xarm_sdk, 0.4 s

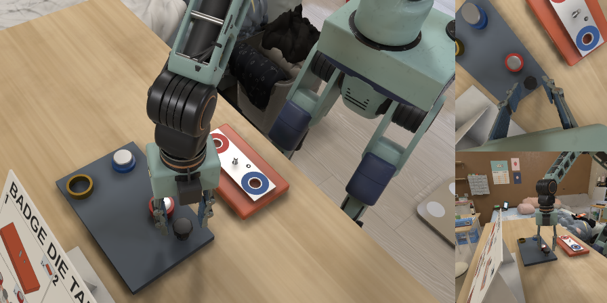R 583 -36 70, -1 0 -100, -83 55 1, 54. Camera 863 232 751, -51 -36 -78, -65 75 8
arm.set_servo_cartesian([583.4, -35.9, 70.3, 179.6, 0.0, -123.6])
arm.set_gripper_position(331)

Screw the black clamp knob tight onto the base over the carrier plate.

arm.set_servo_cartesian([583.4, -35.9, 55.4, 179.7, 0.0, -122.6])
